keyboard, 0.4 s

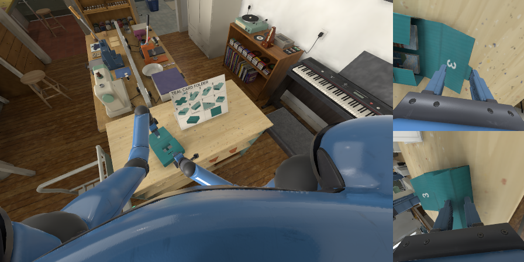R -133 827 286, -45 70 55, 44 71 -55, 27. L -287 793 451, 5 100 2, -64 1 77, 51. Base. Camera 876, 0 87 50, 100 0 0

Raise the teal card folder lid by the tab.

R> x1 L> d23 r39 s29 i3 l1 x1
